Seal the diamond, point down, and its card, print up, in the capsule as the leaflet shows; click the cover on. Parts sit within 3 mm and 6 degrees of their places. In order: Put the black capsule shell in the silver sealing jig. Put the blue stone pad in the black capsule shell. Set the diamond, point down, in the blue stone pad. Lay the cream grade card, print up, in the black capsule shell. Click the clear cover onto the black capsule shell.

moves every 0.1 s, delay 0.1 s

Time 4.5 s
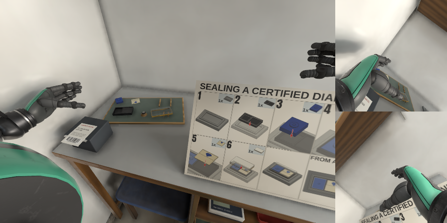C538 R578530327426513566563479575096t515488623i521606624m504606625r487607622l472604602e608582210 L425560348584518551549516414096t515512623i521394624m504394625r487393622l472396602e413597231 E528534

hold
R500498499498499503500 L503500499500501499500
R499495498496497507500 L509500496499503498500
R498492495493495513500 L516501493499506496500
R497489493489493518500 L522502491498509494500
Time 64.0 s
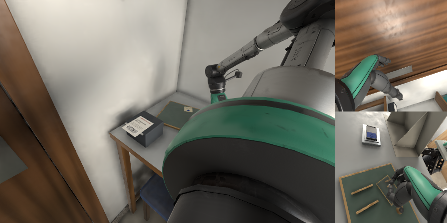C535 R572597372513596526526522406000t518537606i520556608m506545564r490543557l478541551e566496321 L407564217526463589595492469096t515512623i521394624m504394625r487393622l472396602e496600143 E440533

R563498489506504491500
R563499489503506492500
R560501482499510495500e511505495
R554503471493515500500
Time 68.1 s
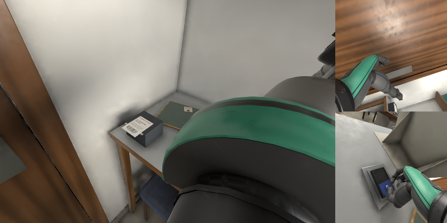C535 R626602337500600500488500401004t518534606i519560608m506544565r490542558l478540552e584507310 L407564217526463589595492469096t515512623i521394624m504394625r487393622l472396602e496600143 E440533

R499482499i499501500m500500506
R500490500m500499505r500500504l501500502
hold
Rr500500502l501500502
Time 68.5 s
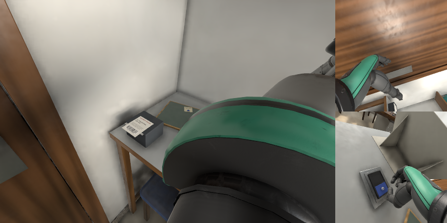C535 R625595337500600500488500401004t517533606i518561608m506544573r490540564l479539557e583502308 L407564217526463589595492469096t515512623i521394624m504394625r487393622l472396602e496600143 E440533

Rl500500502
hold
Rl500500501
R499500502500500499500t500497500i499503500l500500501
R497504510503497497500t500492501i499508500
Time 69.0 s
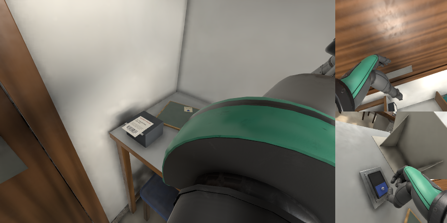C535 R626595337500600500488500401005t517533606i518562608m506543574r490540566l479539559e583502308 L407564217526463589595492469096t515512623i521394624m504394625r487393622l472396602e496600143 E440533

R494508520506493494500t499487501i498513500
R489509533509487491500t498486503i498516503
R484509545510481489500
R478503551508476488500t499493502e485495514
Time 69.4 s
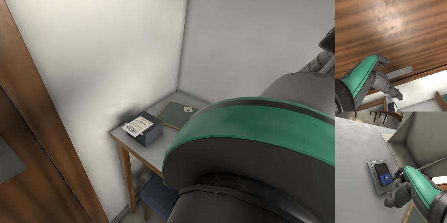C535 R623599348509599511503510401027t516518609i516577610m506543574r490540566l479539560e581501310 L407564217526463589595492469096t515512623i521394624m504394625r487393622l472396602e496600143 E440533

R474496553505473489500t499496501
R471488550502471490500
R470484545499470491500
R469480540497470493500
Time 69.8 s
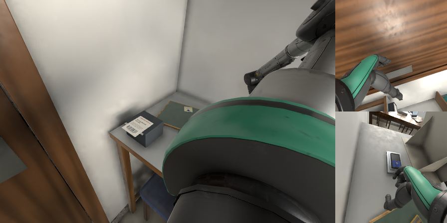C535 R612596370518596522544512411034t515513610i515581611m506543574r490540566l479539560e573499316 L407564217526463589595492469096t515512623i521394624m504394625r487393622l472396602e496600143 E440533

R469479536495470494500
R470479533494470494500
R469481530494470495500
R469482527494470496500
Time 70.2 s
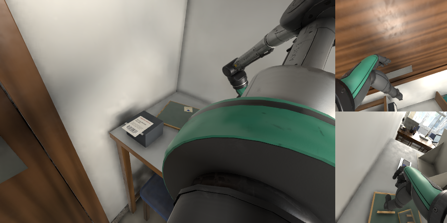C535 R599587386517596521579500438034t515513610i515581611m506543574r490540566l479539560e566496320 L407564217526463589595492469096t515512623i521394624m504394625r487393622l472396602e496600143 E440533

R469483524495470496500
R469486522495470496500e495494497
R470488520494470496500e497495497
R470491518494470497500
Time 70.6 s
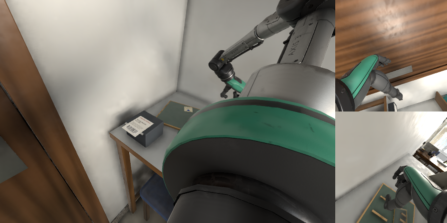C535 R585580396513597519597491479034t515513610i515581611m506543574r490540566l479539560e563492320 L407564217526463589595492469096t515512623i521394624m504394625r487393622l472396602e496600143 E440533

R470494517494470497500
R471497516494470497500
R471500514495470498500
R471503513495470499500
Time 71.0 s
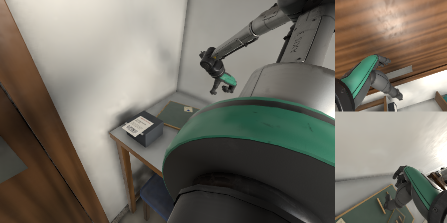C535 R572578403510598515596486524034t515513610i515581611m506543574r490540566l479539560e561491319 L407564217526463589595492469096t515512623i521394624m504394625r487393622l472396602e496600143 E440533

R472506512495470499500
R472510510494470499500
R472513509494470500500
R472516509495469501500
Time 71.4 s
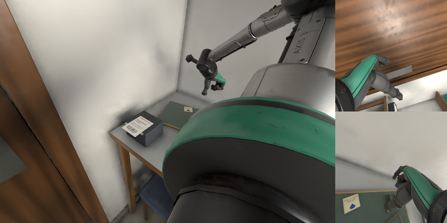C535 R560582408506599510575489565034t515513610i515581611m506543574r490540566l479539560e563491319 L407564217526463589595492469096t515512623i521394624m504394625r487393622l472396602e496600143 E440533

R473519508496469501500
R474523507496470501500
R475525506496472501500
R479523505496475501500
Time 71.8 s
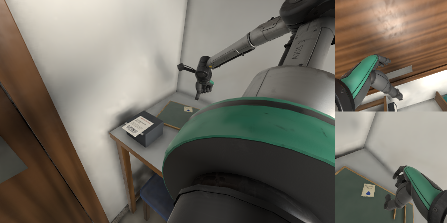C535 R548590411502600504539495592034t515513610i515581611m506543574r490540566l479539560e565495321 L407564217526463589595492469096t515512623i521394624m504394625r487393622l472396602e496600143 E440533

R484520503497480501500
R490514502498487501500
R494509501499492501500
R496505500500496501500
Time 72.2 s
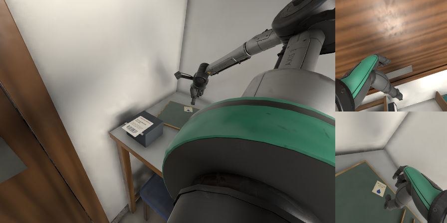C535 R541598412501600500514499599034t515513610i515581611m506543574r490540566l479539560e567501324 L407564217526463589595492469096t515512623i521394624m504394625r487393622l472396602e496600143 E440533

R497503500500498501500
hold
R500500501500499500500
hold
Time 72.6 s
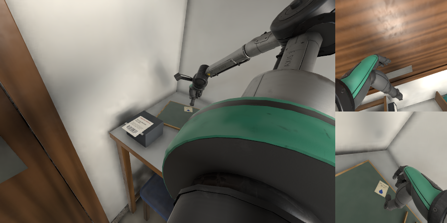C535 R540599412500600500511500599034t515513610i515581611m506543574r490540566l479539560e567502325 L407564217526463589595492469096t515512623i521394624m504394625r487393622l472396602e496600143 E440533

hold
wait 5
R499508499
R498517499
R497525500
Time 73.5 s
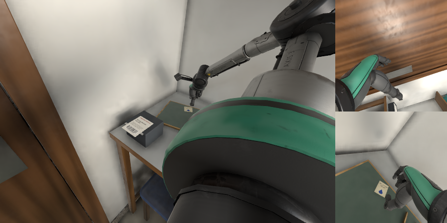C535 R540600412500600500510500599034t515513610i515581611m506543574r490540566l479539560e567502326 L407564217526463589595492469096t515512623i521394624m504394625r487393622l472396602e496600143 E440533

R497527500
R498523499
R500514500
R500506500
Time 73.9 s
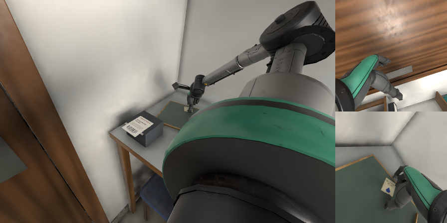C535 R539611412500600500510500599034t515513610i515581611m506543574r490540566l479539560e566508329 L407564217526463589595492469096t515512623i521394624m504394625r487393622l472396602e496600143 E440533

Rt501503497i500497497
R500504500t502508497i501491497
R500506500t502512497i501488498
Rt500503499i500498499
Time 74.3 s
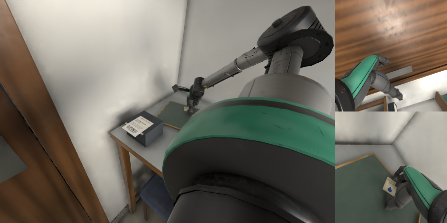C535 R539613412500600500510500599029t516516607i516577608m506543574r490540566l479539560e566510330 L407564217526463589595492469096t515512623i521394624m504394625r487393622l472396602e496600143 E440533

Rt500504499i500497499m500500497r500500497l501500497
R500504500
R500502500m500500497r500500497
R500500500m500500497r500500497l500500498
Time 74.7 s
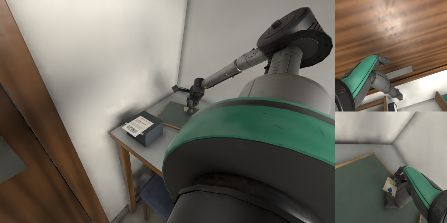C535 R539613412500600501510499599025t516519606i516575607m506543572r490540564l479539557e566510331 L407564217526463589595492469096t515512623i521394624m504394625r487393622l472396602e496600144 E440533

R500496500
R500491500m500500497r500500497l500500498
R500486500m500500497l500501498
R500480500
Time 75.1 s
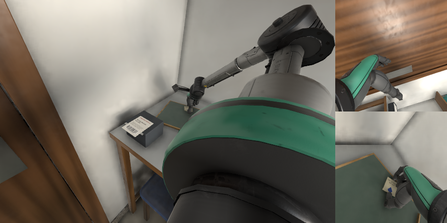C535 R539611412500600500510500599025t516519607i516575608m506543568r491540561l479539555e566508330 L407564217526463589595492469096t515512623i521394624m504394625r487393622l472396602e496600143 E440533

R499475499i501496499m500501498r499501498l500501498
R499477500
R500482500
R500490500m500500499r500502499l500501499
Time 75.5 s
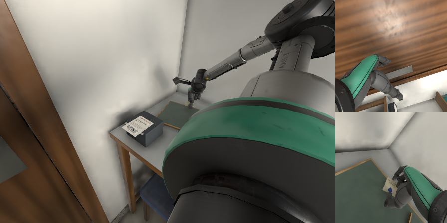C535 R539602412500600500510499599025t516519607i517575608m506544565r490541558l479540553e566503327 L407564217526463589595492469096t515512623i521394624m504394625r487393622l472396602e496600143 E440533

R500497500
hold
hold
R505495503502505500500
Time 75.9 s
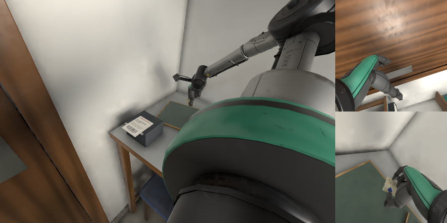C535 R539600412500600500510500599025t516519607i517575608m506544565r490542557l478541552e566502326 L407564217526463589595492469096t515512623i521394624m504394625r487393622l472396602e496600143 E440533

R511489505504512500500
R518483507506519499500e501496496
R523481507507524499500
R527480505508528500500
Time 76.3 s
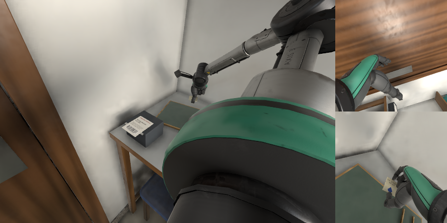C535 R545595414502600507530493595025t516519607i517575608m506544565r490542557l478541552e566500325 L407564217526463589595492469096t515512623i521394624m504394625r487393622l472396602e496600143 E440533

R529482502508530500500
R531484499508531501500
R532487495507531502500
R534490491507531502500
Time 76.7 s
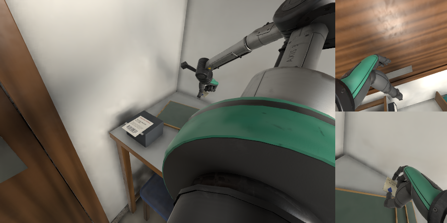C535 R558588415505598517568484571025t516519607i517575608m506544565r490542557l478541552e565498323 L407564217526463589595492469096t515512623i521394624m504394625r487393622l472396602e496600143 E440533

R534492487506531503500
R534494484506531503500
R535497481505531504500
R536500477504531505500
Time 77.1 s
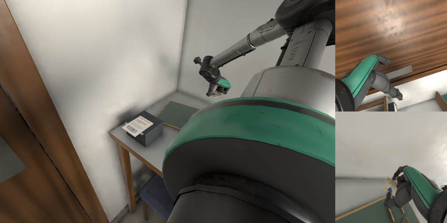C535 R573584410510597523593483532025t516519607i517575608m506544565r490542557l478541552e565496322 L407564217526463589595492469096t515512623i521394624m504394625r487393622l472396602e496600143 E440533

R535501474504531505500
R535502471504531505500
R535504469504531506500
R535506467504531506500
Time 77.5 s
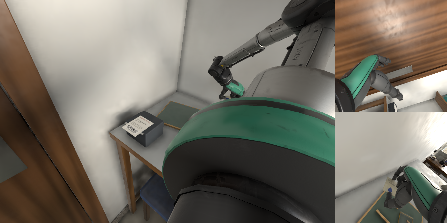C535 R588585398513596525599490486025t516519607i517575608m506544565r490542557l478541552e567496320 L407564217526463589595492469096t515512623i521394624m504394625r487393622l472396602e496600143 E440533

R535507466504531506500e512502492
R534507464504531506500
R533508463504530507500
R532509461503530507500
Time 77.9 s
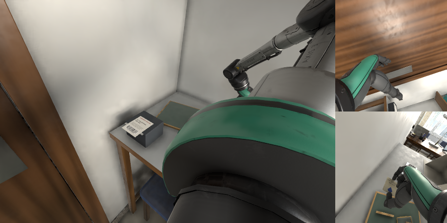C535 R603588383515596525582501443025t516519607i517575608m506544565r490542557l478541552e571496316 L407564217526463589595492469096t515512623i521394624m504394625r487393622l472396602e496600143 E440533

R531509461503531507500
R530508461503531507500
R529508460503531507500
R527508460502531507500e516507486
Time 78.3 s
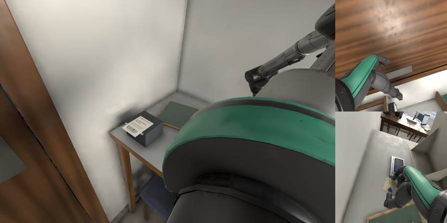C535 R616592366516596523548513413025t516519607i517575608m506544565r490542557l478541552e576496311 L407564217526463589595492469096t515512623i521394624m504394625r487393622l472396602e496600143 E440533

R526507461501530507500e517509485
R524505463501530508500
R522504464500530508500
R519503466499530508500
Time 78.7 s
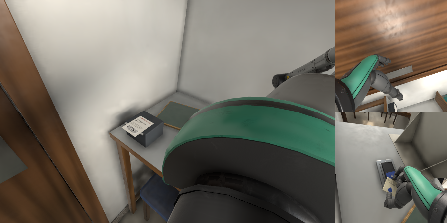C535 R627595350515597518503518402025t516519607i517575608m506544565r490542557l478541552e583500305 L407564217526463589595492469096t515512623i521394624m504394625r487393622l472396602e496600143 E440533

R517501468497531509500
R515499470496530509500
R513498474495528509500t501504499
R509496479495524508500
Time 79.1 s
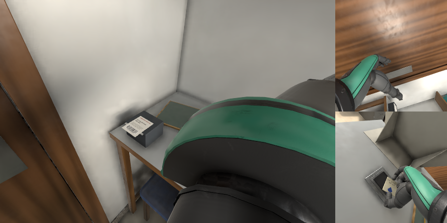C535 R633596336508599508458511410025t516519607i517575608m506544565r490542557l478541552e589506301 L407564217526463589595492469096t515512623i521394624m504394625r487393622l472396602e496600143 E440533

R505496485495520506500
R503497491496513504500
R501498495498507503500
R501499497499504501500
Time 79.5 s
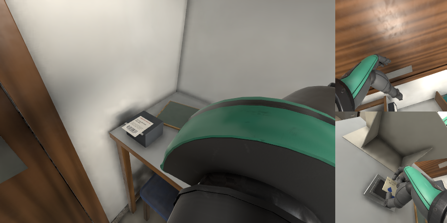C535 R635594330501600501436502423025t517519607i517575608m506544565r490542557l478541552e592512301 L407564217526463589595492469096t515512623i521394624m504394625r487393622l472396602e496600143 E440533

R501499498499502500500
R500499499499501500500
hold
hold
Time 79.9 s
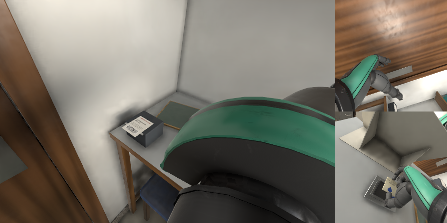C535 R635594329500600500433500425025t517519607i517575608m506544565r490542557l478541552e593513301 L407564217526463589595492469096t515512623i521394624m504394625r487393622l472396602e496600143 E440533

hold
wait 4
R501506501499500497500
R502512501498501493500
R502518501496501489500
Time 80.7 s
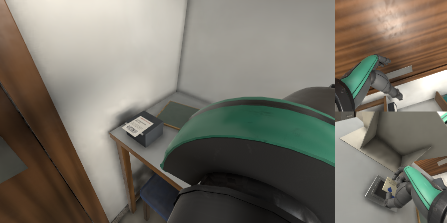C535 R636596329503600499433501425025t517519607i517575608m506544565r490542557l478541552e593514301 L407564217526463589595492469096t515512623i521394624m504394625r487393622l472396602e496600143 E440533

R502521501496501488500
R501520501497501491500e499504505
R501515501498500495500
R500510500
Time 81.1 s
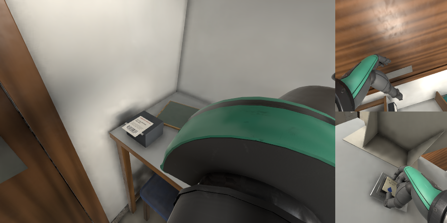C535 R637604329518598494433507426025t517519607i517575608m506544565r490542557l478541552e592514304 L407564217526463589595492469096t515512623i521394624m504394625r487393622l472396602e496600143 E440533

R498506500
R497504500
R497504500
R496503500
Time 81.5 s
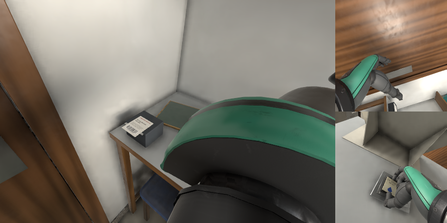C535 R636607329518598493433507426025t517519607i517575608m506544565r490542557l478541552e592515305 L407564217526463589595492469096t515512623i521394624m504394625r487393622l472396602e496600143 E440533

R495502501
R497500501499501501500
R498500501498501502500
R499501501497500503500
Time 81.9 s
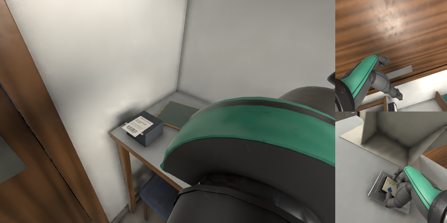C535 R635608329517598492433506426025t517519607i517575608m506544565r490542557l478541552e592516305 L407564217526463589595492469096t515512623i521394624m504394625r487393622l472396602e496600143 E440533

R500502501497500503500
R500502500498500502500
R499502500499500501500
hold
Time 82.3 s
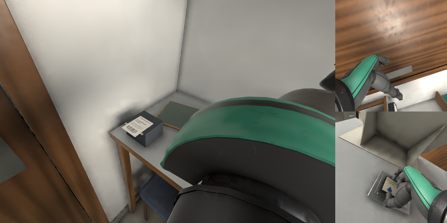C535 R635608329514598489433501426025t517519607i517575608m506544565r490542557l478541552e592519307 L407564217526463589595492469096t515512623i521394624m504394625r487393622l472396602e496600143 E440533

hold
R499500500t500503500i500497499
R499499500t500501500i500499500
Rt500499500i500501500
R500498500t498499500i500502500
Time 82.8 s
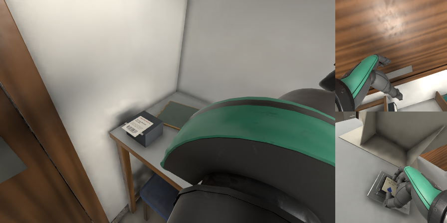C535 R634608330514598489433501426026t517519607i517575608m506544565r490542557l478541552e592519307 L407564217526463589595492469096t515512623i521394624m504394625r487393622l472396602e496600143 E440533

R500491500500500501500t498498500i500503500
R500484500501500502500t499497502i499504502m500500502r500500502l500500502
R501477499505500505500m500499506r500500503l501498503
R502475498508500509500t500498501i499502501m500499507r500500504l501498503
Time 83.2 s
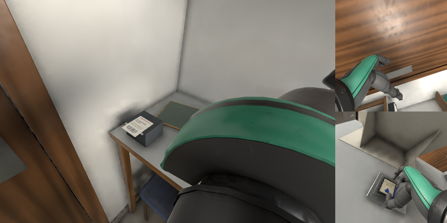C535 R634604330511599490433500426030t516516608i516578609m506544566r490542558l478541553e592517307 L407564217526463589595492469096t515512623i521394624m504394625r487393622l472396602e496600143 E440533

R502478498508500509500m500500506r500498506l500499502
R501485498506500507500m500500504r500498504l500500502
R500492500r500498503l500500502
Rr500500502
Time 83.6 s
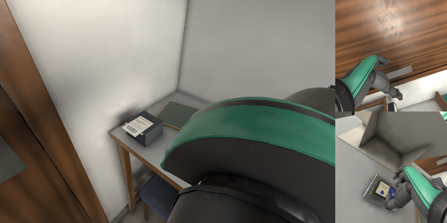C535 R635596329500600500433500426032t516515608i516579609m506543573r490540564l478540556e593514301 L407564217526463589595492469096t515512623i521394624m504394625r487393622l472396602e496600143 E440533

Rl500500502
Rr500500501
Rl500500502
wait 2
R500500500t501498504i500503505m500500505
Rt501491511i502511513m499504521
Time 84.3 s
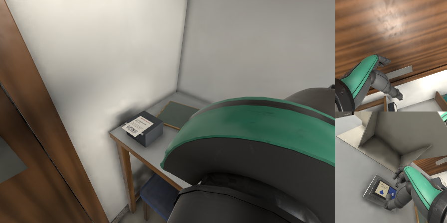C535 R634596329500600500433500426032t516515608i516580609m506543574r490540566l478539559e593514301 L407564217526463589595492469096t515512623i521394624m504394625r487393622l472396602e496600143 E440533

Rt501483514i504521514m498525542l501500500
Rt499479510i505520508m499549543
Rt499484504i505509503m501557527
Rt501491500i504501501m502535508
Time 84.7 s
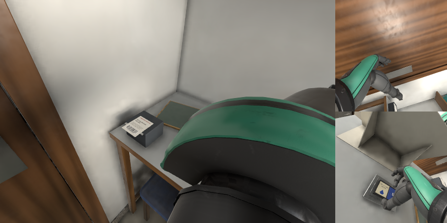C535 R635596329500600500433500426071t516498623i519601624m504566617r490540566l479539559e593514301 L407564217526463589595492469096t515512623i521394624m504394625r487393622l472396602e496600143 E440533

Rt499497500i503502500m501519501
Rt499498500
Rm500504500
Rt500499500
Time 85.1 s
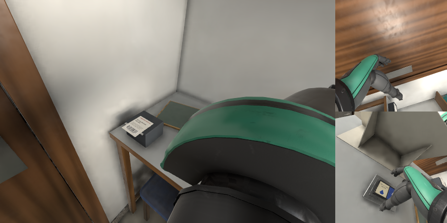C535 R635596329500600500433500426096t515489623i523605624m506606626r490540566l479540559e593514301 L407564217526463589595492469096t515512623i521394624m504394625r487393622l472396602e496600143 E440533

R499500501t500502501i500494501m500497500
R492499509502500496500t500508501i500488501m500492500
R484499520503499492500t500512501i500486501m500488500
R473497533505498488500t500512500i500495500m500488500
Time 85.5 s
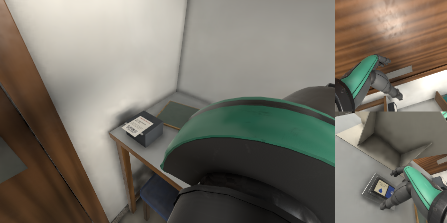C535 R632596332504600502433504426090t515494624i523596625m506601625r490540566l479540559e592513301 L407564217526463589595492469096t515512623i521394624m504394625r487393622l472396602e496600143 E440533

R465497544508497485500t500505500i500496500m500495500
R461496551510495485500t500504500m500496500e481475508
R460496554512492487500t500506501i500496500r500500499e483482509
R459497552513487491500t500502500i500499500r499500500e485486509
